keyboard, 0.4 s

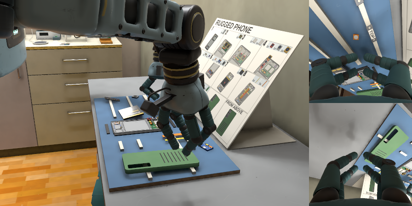R 67 268 489, 14 98 14, -70 0 72, 12, tips 18 -14 131, 19 14 131, -19 14 131, -19 -14 131. L 23 344 891, -4 98 -20, 97 -1 -22, 10, tips 19 13 109, 19 -13 109, -19 -13 109, -19 13 109. Base. Camera 384, 1 36 93, 100 -2 0

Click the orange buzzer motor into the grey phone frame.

R> x1 L> a2 f1 w10 e2 x1
